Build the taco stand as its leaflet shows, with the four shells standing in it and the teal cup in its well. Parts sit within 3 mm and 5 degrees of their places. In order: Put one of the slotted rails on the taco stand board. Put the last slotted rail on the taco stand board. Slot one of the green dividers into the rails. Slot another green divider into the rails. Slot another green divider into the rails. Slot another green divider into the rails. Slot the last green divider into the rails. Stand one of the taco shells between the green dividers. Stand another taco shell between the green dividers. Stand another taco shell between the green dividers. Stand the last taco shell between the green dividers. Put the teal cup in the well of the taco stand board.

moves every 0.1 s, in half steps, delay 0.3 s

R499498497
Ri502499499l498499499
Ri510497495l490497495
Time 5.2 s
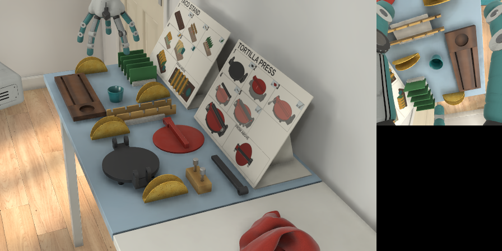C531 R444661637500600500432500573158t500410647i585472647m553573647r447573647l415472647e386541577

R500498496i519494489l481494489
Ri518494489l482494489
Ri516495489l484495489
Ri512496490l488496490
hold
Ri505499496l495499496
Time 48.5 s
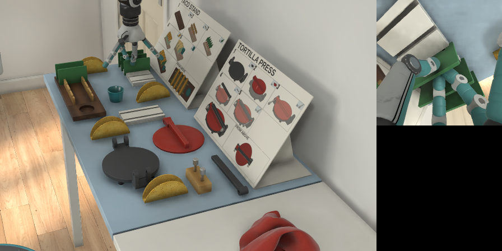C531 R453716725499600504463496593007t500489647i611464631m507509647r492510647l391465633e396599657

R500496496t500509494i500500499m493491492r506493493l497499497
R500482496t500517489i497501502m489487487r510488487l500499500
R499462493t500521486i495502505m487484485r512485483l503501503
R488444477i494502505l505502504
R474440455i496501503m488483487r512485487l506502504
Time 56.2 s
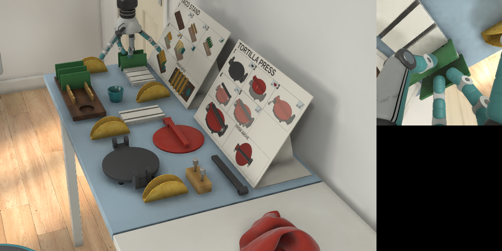C531 R449713734499600504463496593020t500483646i613463629m511514647r489514647l388464629e393601661

Rt500505500r504495499
Rt500505500m496495500r504494501
Rt500501500r503496501
Rt500500499m496496500r501499498
Rt500509495i499501501m495494495r507492493l500500501
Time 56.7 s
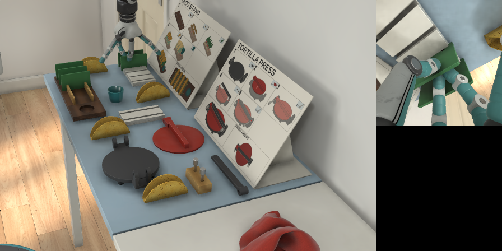C531 R449716734499600504463496593006t500490647i613463629m507509647r494508648l388464629e394604661

R500496496t500517490i496502504m491489490r510487489l502501503
R500478496t500521486i493502506m489486486r513484486l506502505
R501458489t500519487i494502505r513483486
R502444466i494502505m489486488l506502505
R502444437i494502505l506502505
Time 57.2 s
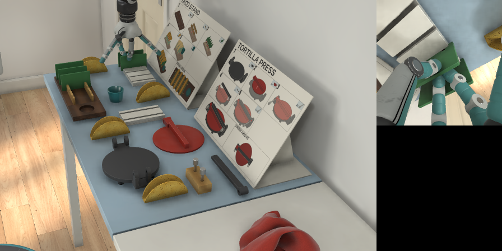C531 R449716734499600503463496593002t500491646i611464631m506507647r494507648l388464630e394604661

R498454409i494502505l506502504
R491470390i494502504l506502504
R483482382500498500500i497501502l506502504
R472490384l507502504
R458496391t500518488i497501502l507502504
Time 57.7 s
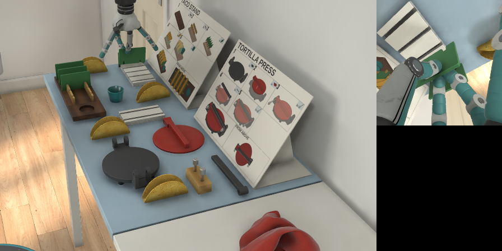C531 R448703719499600504463496593002t500492646i602467638m506507646r495507647l398467638e393586654

R443498397l507502504
R428498408l506502503
R416498415
R405500428
R402500440497498501500
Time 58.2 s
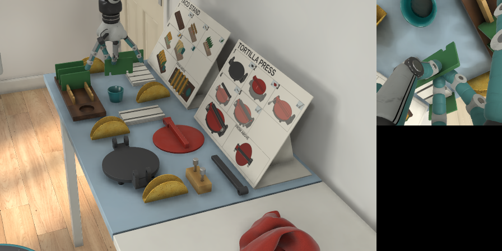C531 R437702689499600505462495592002t500492646i597468642m506507646r495507647l407470643e388566640

R411502453
R424504463
R445506475m489487489
R465506486
R482504492
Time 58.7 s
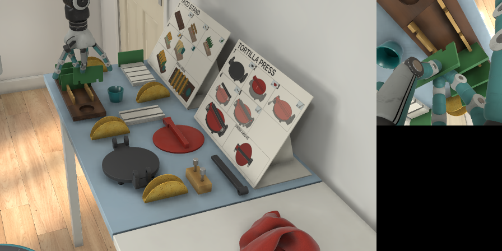C531 R413702673499600504461496592002t500492646i596469642m506507646r495507647l410471645e377553632

hold
hold
Rr513482486
R501506498502500495500
R498514499507500490500
R496514498
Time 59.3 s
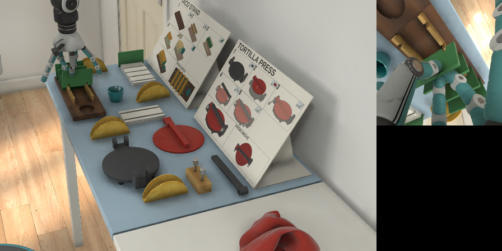C531 R406703671499600503461497592002t500492646i596469642m506507646r495507647l410471645e374551632

R499512497502500496500
R501514498
R501516498
R501516498m489488490r513482485
R500516496
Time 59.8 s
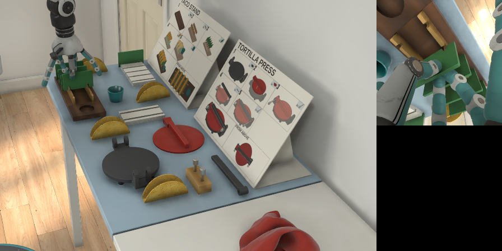C531 R406707671504600506461496592002t500492646i596469642m506507646r495507648l410471645e375552633

R500514496
R499512497
R501508498
hold
hold
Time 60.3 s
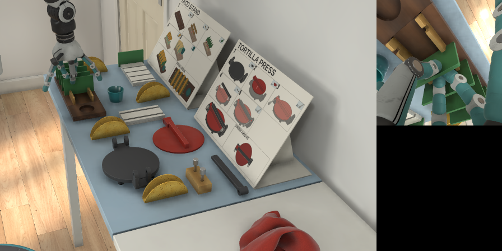C531 R406711671504600506461496592002t500492646i596469642m506507647r495507648l410471645e377555636

hold
Rt500509495m494494495r507490493
R499498497t500499500m500499500r500499500
R499496497m500501500r500501500
Rm500501500r500501500
Rt500500499m500501499r500501499
Rm500501499
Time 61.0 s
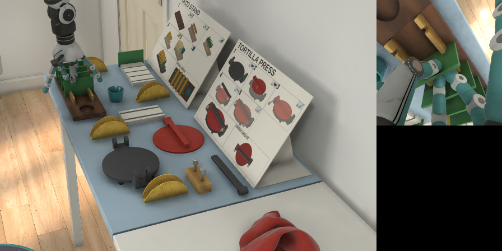C531 R406712671504600506461496592003t500491646i596469642m507508647r494507648l410471645e378556637

Rt500495499i501500499m502503499r497503499l498500499
Rt500490500i508497494m504506500r495507499l489496494
Rt500489500i512496491m505507500r494508499l484495491
Rt500493501m503506501
Rt500500501i510497492m500502500r499502500l488496491
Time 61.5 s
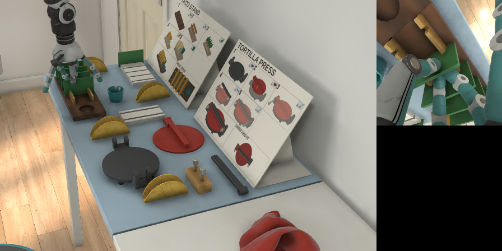C531 R406712671504600506461496592008t500489646i596469642m508510647r493509647l410471645e377556637

R501486498t500499500m501503500r498502500l492497493
R501468498t500498500i504499496r499502500
R508456512i502499498m502502500l496499496
R521452536l498499498
R536462565499500502500
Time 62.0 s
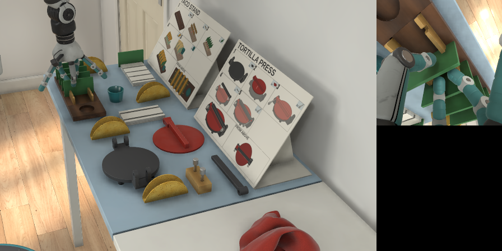C531 R406711671504600506461496592024t500480647i611464631m512516647r488516646l392465633e377555636

R548476588
R555488597499500502500
R556492600499500502500
R554494599501500503500
R554496599501502503500
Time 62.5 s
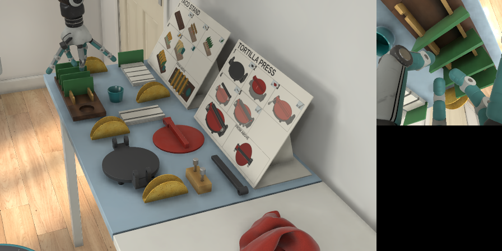C531 R413701684503600506461496592029t500477647i613463629m513518647r487518646l387463629e375554637

R556498600
R556500600501500503500
R554500595501500503500
R551502591
R547504585500502500500
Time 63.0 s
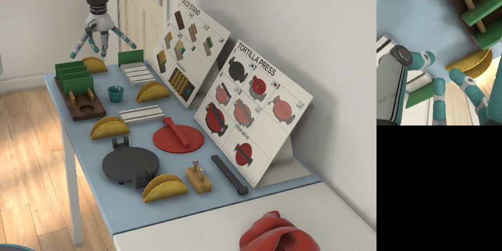C531 R429700713501600504462496593029t500477647i613463629m513518647r487518646l388463629e382569649

R542510576
R534516560
R523518537
R511514518
R505506504
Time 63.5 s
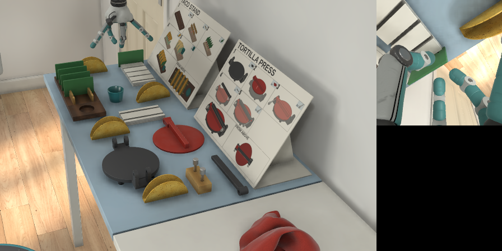C531 R442703737499600503463497593029t500477647i613463629m513518647r487518646l388463629e389594661

R501500498502500501500
hold
hold
R499514497t500503500m498497500r502498500
R499532497t500505500m497496500r503496500
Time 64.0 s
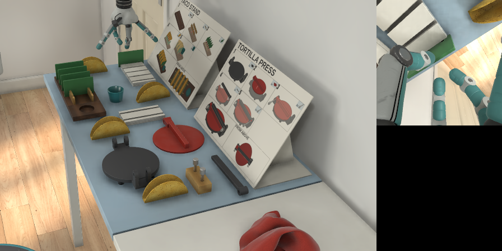C531 R445706743499600503463496593029t500477647i613463629m513518647r487518646l388463629e390604664

R499538497t500505500m497496500
R499534497t500505500m497496500r503496500
R499524497t500505500m497496500r503496500
R500514496t500505500m497496500r503496500
R500504496t500505500m496495500r503496500
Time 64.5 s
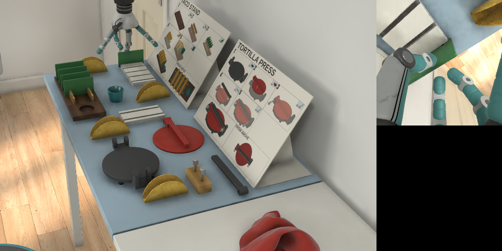C531 R445712743498600503463496593022t500481647i613463629m511515647r489516647l388463629e391609665

Rt500505500m496495500r503495500
Rt500505500m496495500r503495500
Rt500505500m496494501r503495500
Rt500501499m495494501r505494501
Rt500505497m496495496r504496497
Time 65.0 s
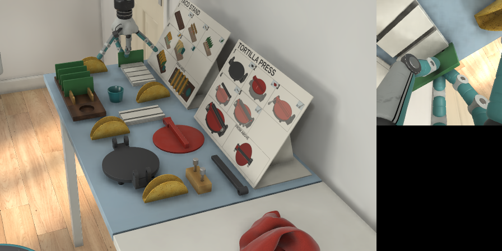C531 R445716743499600504463496593009t500488647i613463629m507510647r492510647l388463629e391611665

R499496497t500512492i497501502m492489490r508491492l504502504
R500478496t500519487i494502505m488485485r511486486l506502505
R501454494t500520487i494502505m488485486r512485487l506502505
R504428477i494502505m488484486r512485487l506502505
R507418455i494502505m488484487l506502505
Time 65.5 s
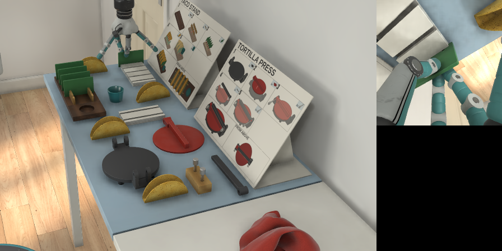C531 R445716743499600504463496593003t500490647i612463630m506507649r494507648l388463630e391611665

R511422424i494502505l506502505
R510440397500498500500i494502504l506502504
R506460382i494502504l506502504
R498476374i494502504
R487486373i494502504l505502503
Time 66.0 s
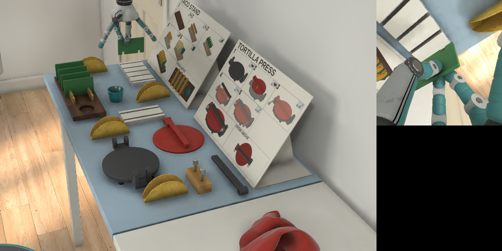C531 R446699734499600504463496593002t500492646i603466637m506507648r494507647l397467638e391591659

R476492375
R463496380
R449498385m488484487l503501501
R435502391
R424504397r512484487l503501501
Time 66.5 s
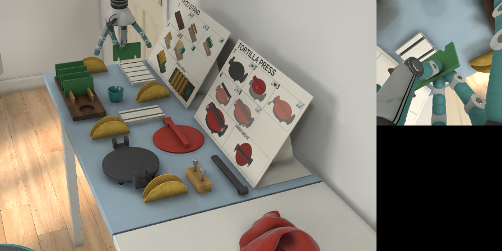C531 R445693701499600505462495592002t500492646i595469643m506507648r494507647l405469642e388567642

R416508405497498501500l504501502
R413514412
R419524428
R431532444
R457536465
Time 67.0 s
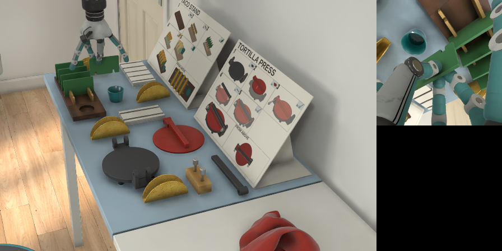C531 R427694672499600504462496592002t500492646i593469644m506507648r494507647l409471644e379552628

R478534481m488485488
R491520491
hold
R499498497
hold
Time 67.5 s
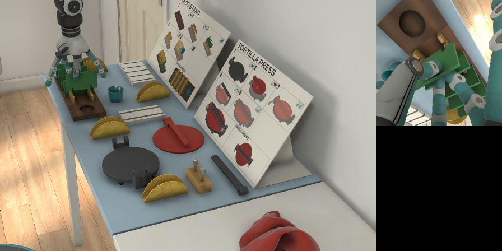C531 R411703660499600503461496592002t500492646i593469644m506507648r494507647l411471645e377550626

R501500498502500501500
R500508500505500498500
R498516499507502494500
R496518498
R499514497
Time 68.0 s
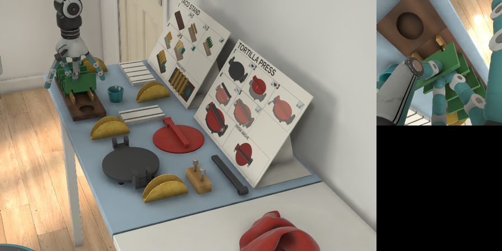C531 R411703659499600504461496592002t500492646i593469644m506507648r494507647l411471645e377550626

R501514498
R499516497
R499516497
R499516497
R499516497
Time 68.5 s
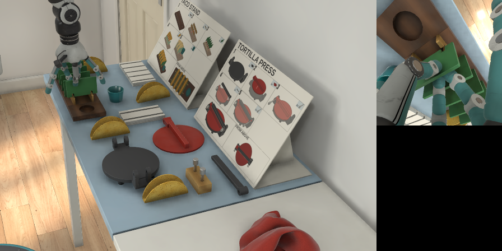C531 R411708660501600507462494592002t500492646i593469644m506507648r494507647l411471645e379552628

R501512498m488486489r513484486
R501506498
hold
hold
Rt500509495m494493495r507491494
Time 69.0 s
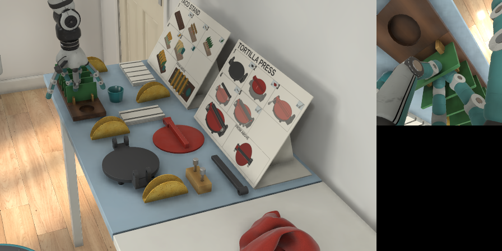C531 R411713660501600507462494592002t500492646i593469644m506507648r494508647l411471645e382555631

R499498497t500499500m500499500r500499500
Rm500501500r500501500
R499498497
Rt500500499m500501499r500501499
Rt500499499m500501499
Rt500495499i501500499m502503499r497503499l498499499
Rt500490500i510497493m504506499r496505499l488496493
Rt500492501i511496492l482494489
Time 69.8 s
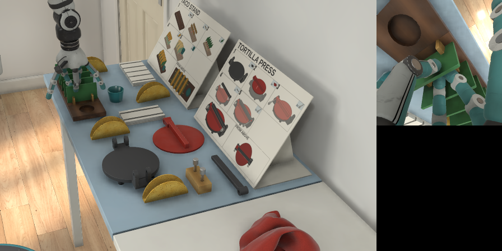C531 R411713660501600507462494592006t500490646i593469644m507509649r493510648l411471645e382555631

Rt500496501i513496491m502503499r498503500l482494488
R499494497i511496491l488496491
R499480497i509497493l492498493
R502462495i506498495
R510446483l496499497
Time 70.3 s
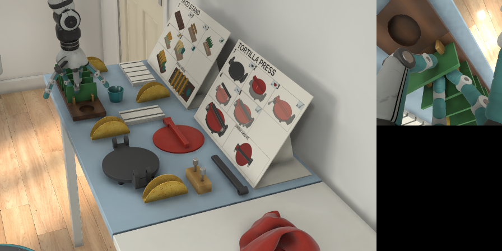C531 R411713660501600507462494592020t500481646i603466637m511514647r489514647l396466637e382555631

R523440464502500501500i501500499
R543450440504500502500
R559468419505498504500
R566484407505498504500i502500498
R569492406506500505500i503499497
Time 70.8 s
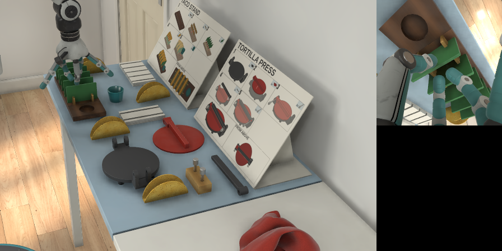C531 R413702656501600507462494592020t500482646i612463630m510514646r489514647l387464629e377549623

R569498406506500505500
R568502404505500504500
R565508405505500504500
R562516412505498504500
R550530428504498502500
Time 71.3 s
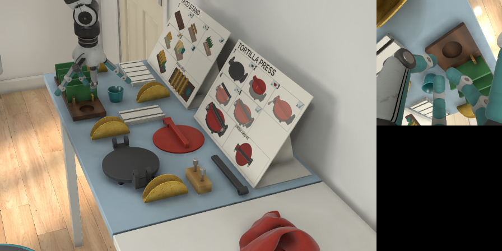C531 R431697633496599513462486591020t500482646i611464631m510514646r489514647l387464629e384548608

R537542449502500501500
R520542470502500501500
R508532488
R499516497
hold
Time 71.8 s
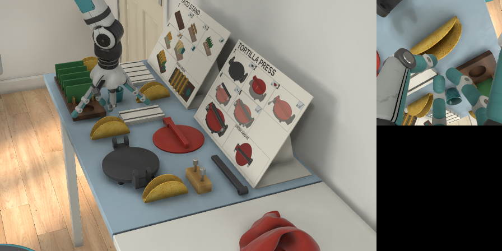C531 R446704612492598518462481590020t500482646i612464630m510514646r489514647l387464629e397556597

hold
R498498499
hold
hold
R497498501
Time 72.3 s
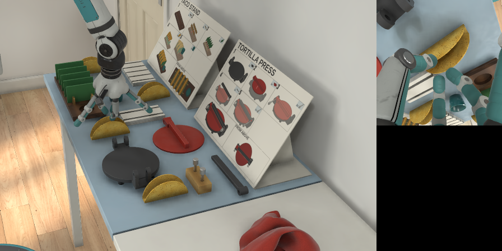C531 R447709610492598518461480590020t500482646i612464630m510514646r489514647l387464629e401559596

hold
R496498500
hold
hold
hold
R500512500t500503500i501500499m498497500r502497500
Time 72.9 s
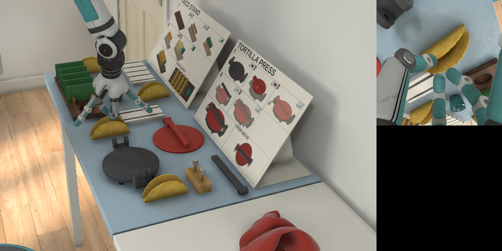C531 R447709611492598518461480590020t500482646i612464630m510514646r489514647l387464629e401559597

R499526502t500504500m497496500r503496500
R498532504t500504500r503496500
R497530501t500504500m497496500r503496500
R497522501t500504500m497496500r503496500
R497514501t500504500m497496500r504496500
Rt500504500m496495499r504495499
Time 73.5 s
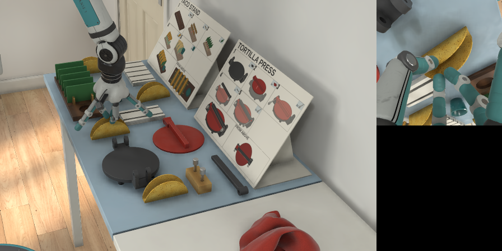C531 R447714611492598518462480590013t500485646i611464631m508511647r491511647l387464629e404562597

Rt500504500m495494501r505494501
Rt500505500m495495501
Rt500502498m496496498r504496498
Rt500505496i499500500m495495493r505495493l503501502
Ri496501504r506495493l506502506
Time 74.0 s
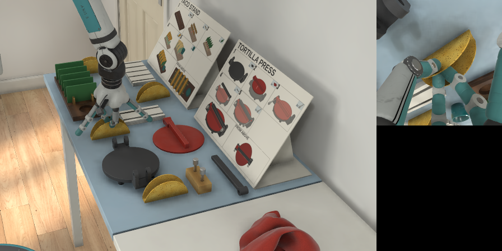C531 R447717611492598518461480590003t500490647i611464631m507507648r494507649l387464629e406565597

R498496499t500507497i494502505m494495494r507494495
R496480498i495502504l506502505
R496458500i495501503l506502505
R495432506i495502504l506502505
R489414515i494502504l506502504
